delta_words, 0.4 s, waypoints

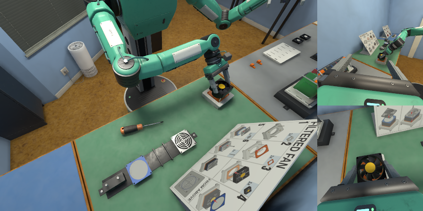R 286 542 474, 40 77 -50, -80 1 -60, 79. L 558 305 751, -43 18 -88, -85 23 47, 110. Base. Camera 630, -3 83 56, 100 4 0

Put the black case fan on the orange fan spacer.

R down 21 close 4 L right 0 tipaway 0 B500500500
